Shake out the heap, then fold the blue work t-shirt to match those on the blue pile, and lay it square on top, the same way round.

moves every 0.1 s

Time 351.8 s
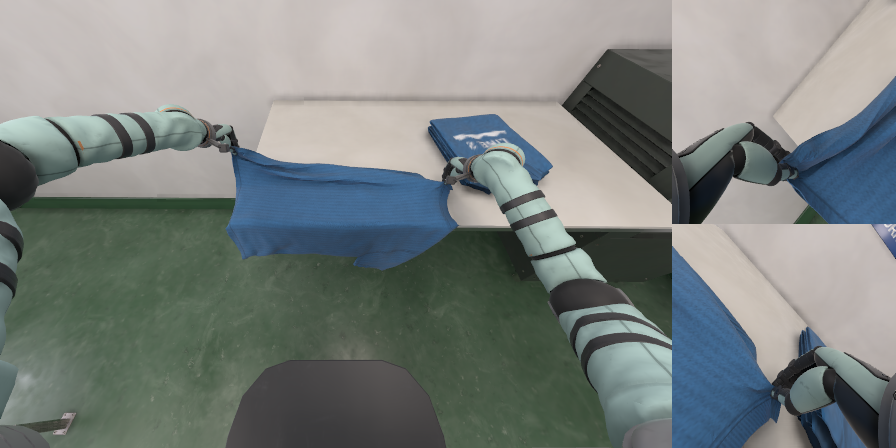C555 R588617372500599513504487599000t515538602i519547604m507544604e607590273 L429605391503598520487520403000t513465605i519456606m503462605e407538293 E500545

R500510483498497500500i497474485 L501522496499500501500
R500509482497498500500 L501522495498500501500e507512504
R500508483497498500500 L501522494e507512505
R500507486 L501518495499500500500e505512503
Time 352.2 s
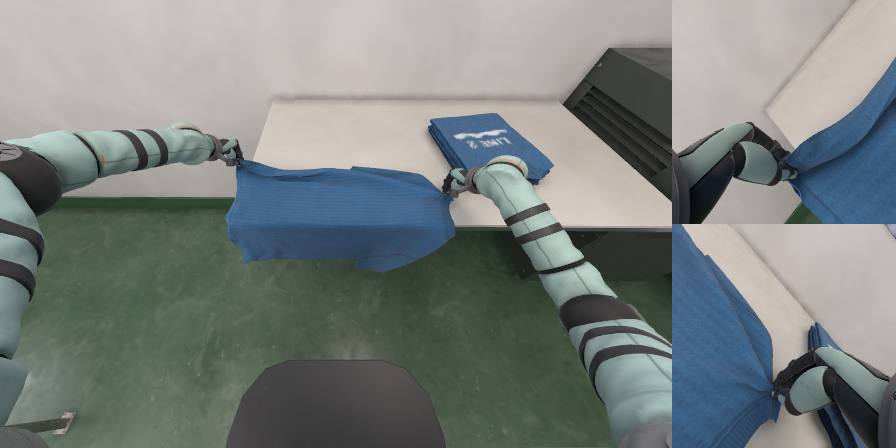C555 R588621364500600510500490600000t515538602i519547605m507544604e610593267 L429615389502598518487518402000t513465605i519456606m503462605e409543294 E500545

R500504489499499500500 L501511496e504509502
R500501494 L500504496
R500499497 L500500497
hold
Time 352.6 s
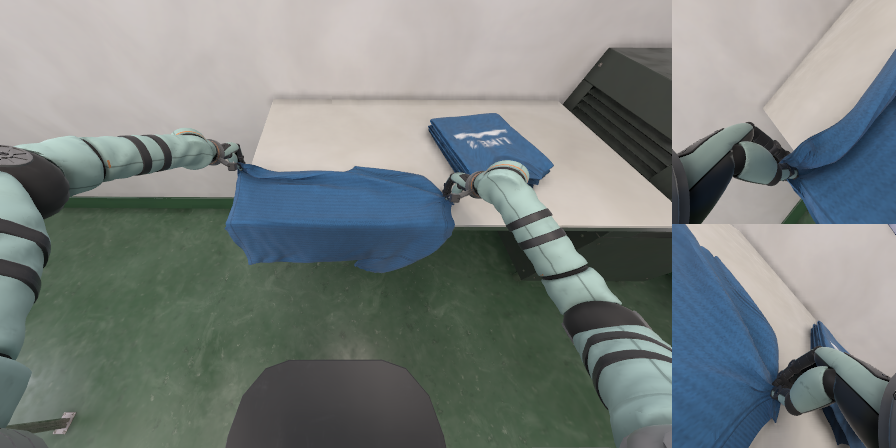C555 R588622362500600509500491600000t515538602i519547605m507544604e611593265 L429618389502598517487518402000t513465605i519456606m503462605e409545294 E500545

hold
hold
hold
L501498497
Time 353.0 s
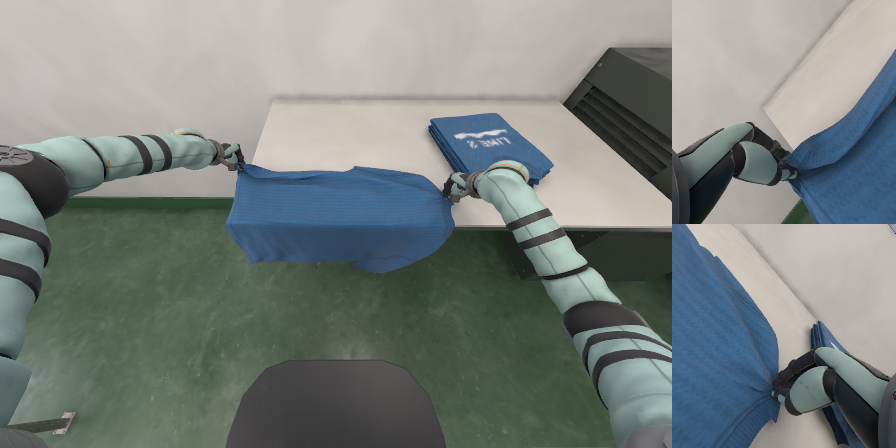C555 R588622362500600509500491600000t515538602i519547605m507544604e611593265 L429618389502598517487517402000t513465605i519456606m503462605e409545294 E500545

L501498496
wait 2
L501498498
hold
R500495499 L501497497
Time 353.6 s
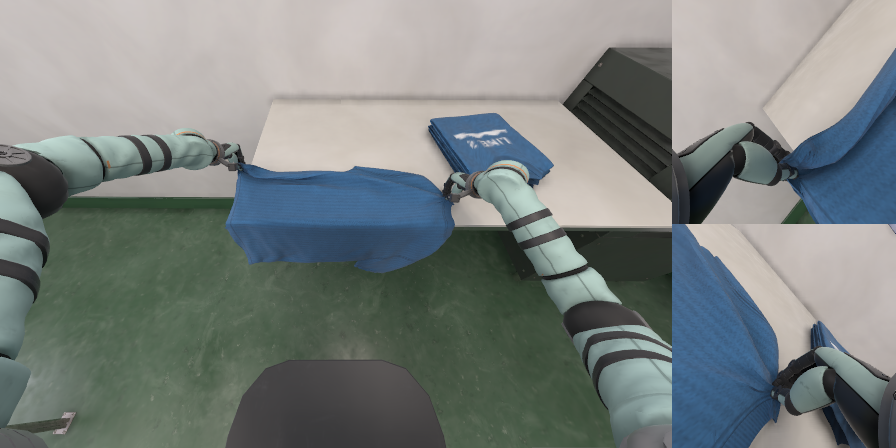C555 R588622362500600509500491600000t515538602i519547605m507544604e611593265 L429618388502598517487517402000t513465605i519456606m503462605e409544294 E500545

R500489499 L501494496
R500481498501501500500 L500490494
R500473497503503500500 L500486493
R500469497503503500500 L501485492501500500500
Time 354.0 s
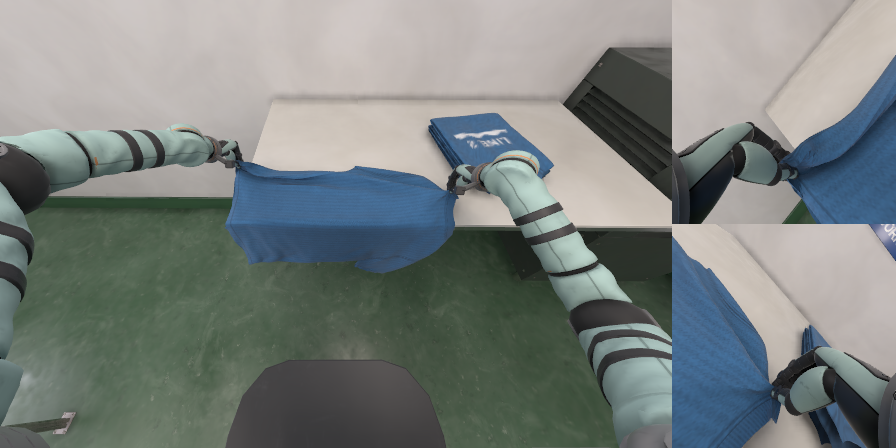C555 R588615362500599511502489599000t515538602i519547605m507544604e613592266 L429614387502598517487518402000t513465605i519456606m503462605e407541293 E500545

R500468498503503500500 L500484492
R500468498503503500500 L500484492501500499500
R500468498502502500500 L500485492501500499500
R500472498502502500500 L500487493501500500500
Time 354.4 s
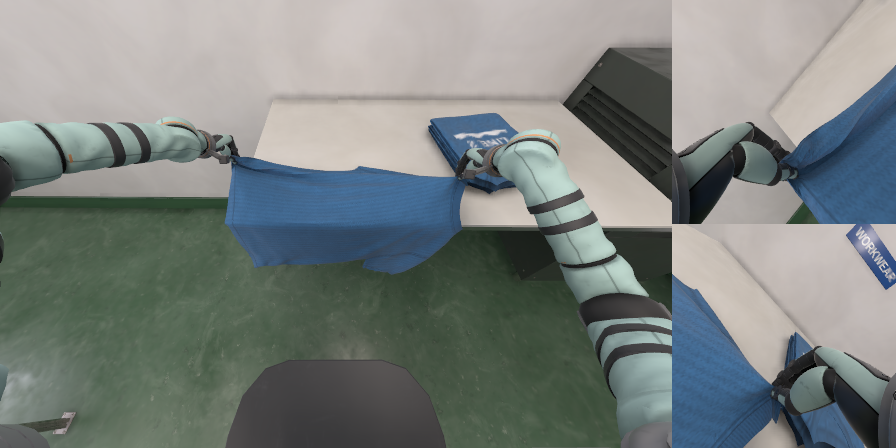C555 R589600361501599516506484599000t515538602i519547605m507544604e614588268 L429607384503598520487520403000t513465605i519456606m503462605e403537290 E500545

R500478498502502500500 L501489494
R500485498 L500493495
hold
hold
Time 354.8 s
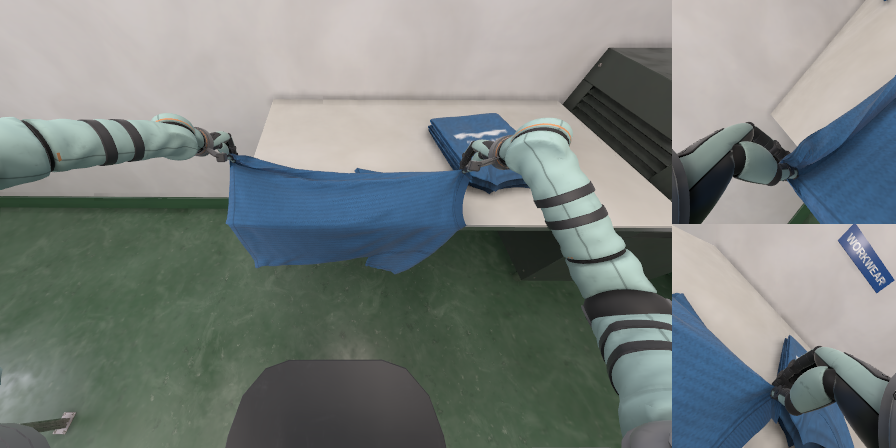C555 R589595361501599517507483598000t515538602i519547605m507544604e615586269 L429605383502598520487520403000t513465605i519456606m503462605e402535289 E500545

hold
R500498499
hold
hold
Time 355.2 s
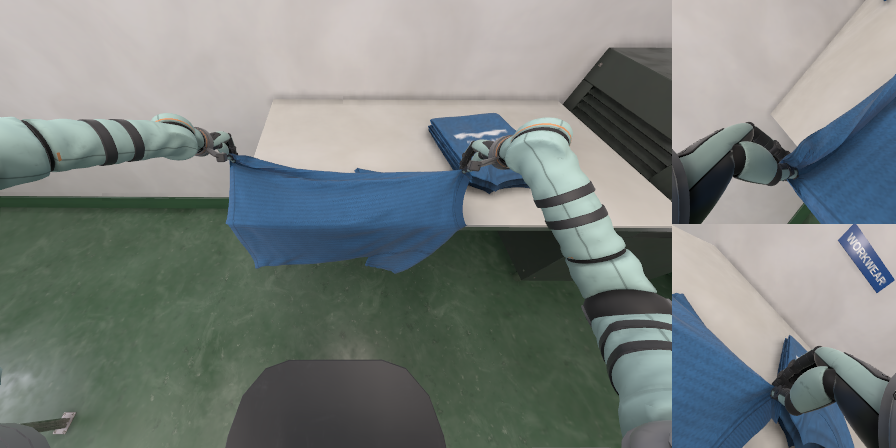C555 R589595361501599517507483598000t515538602i519547605m507544604e615586269 L429605383502598520487520403000t513465605i519456606m503462605e402535289 E500545

hold
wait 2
B505500500
B514500500
L501500501 B525500500
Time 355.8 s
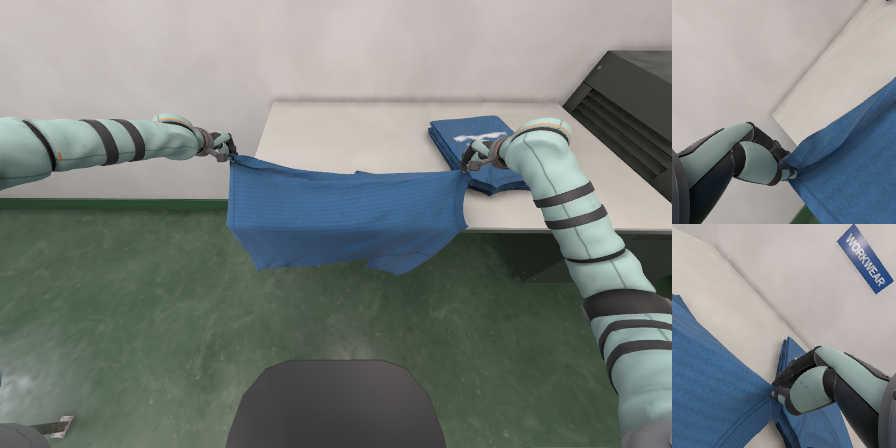C555 R589595362501598517507483598000t515538602i519547605m507544604e615586270 L429605384503598520487520403000t513465605i519456606m503462605e402535290 E500545

B535500499
B543500499
B550500500
B555500500
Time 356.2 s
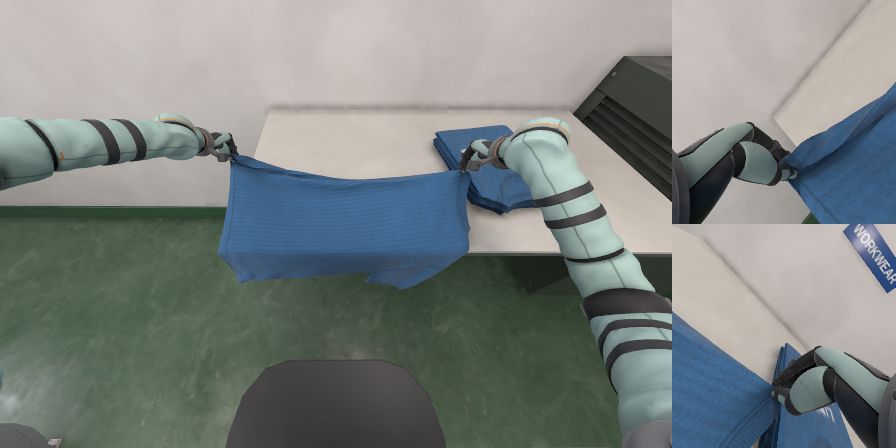C555 R588596362501599517507483598000t515538602i519547605m507544604e615586266 L429605384502598520487520403000t513465605i519456606m503462605e402535286 E500545

B557500499
B557500499
B555500499
B551500499
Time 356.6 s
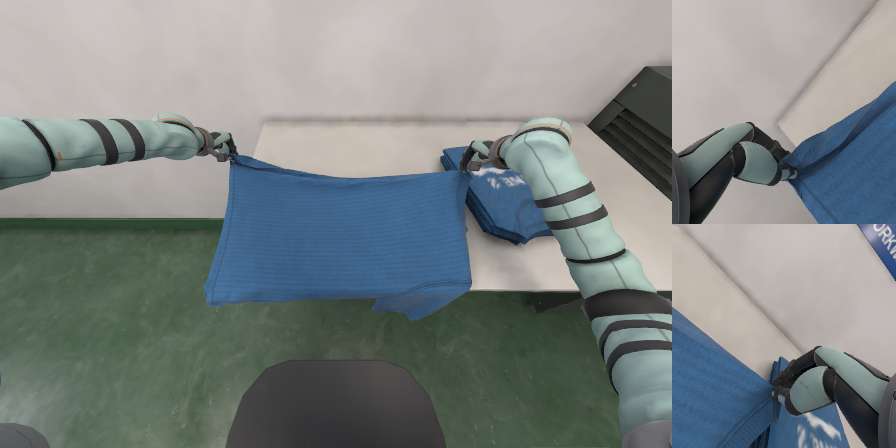C555 R589596361501599517507483598000t515538602i519547605m507544604e615586268 L429606383502598520487520403000t513465605i519456606m503462605e402535288 E500545

B546500499
L500497496501500500500 B538500500
B528500500
B518500500
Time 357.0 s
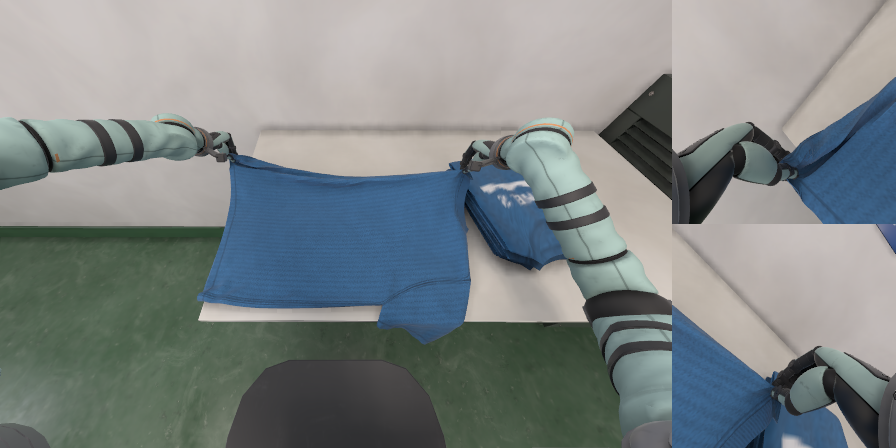C555 R589596360501599516507484598000t515538602i519547605m507544604e615585266 L429606383503598520487520403000t513465605i519456606m503462605e401535286 E500545

hold
hold
hold
hold
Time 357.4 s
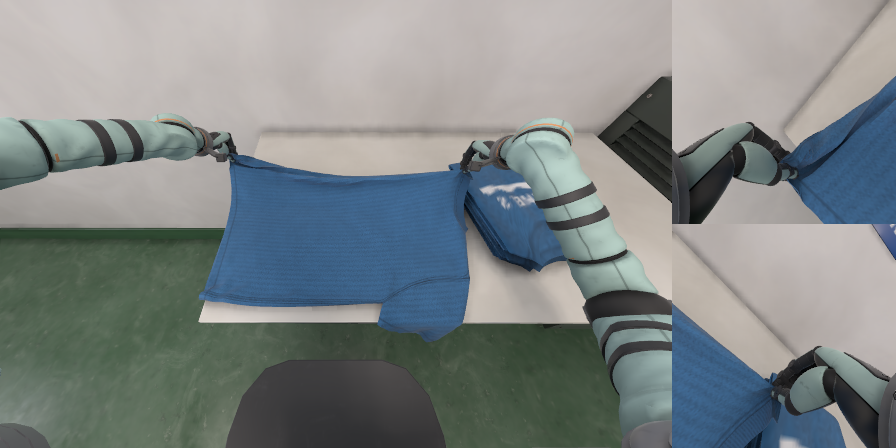C555 R589595361501599517507483598000t515538602i519547605m507544604e615586269 L429605383503598521487521403000t513465605i519456606m503462605e401535289 E500545

hold
hold
hold
L500497497
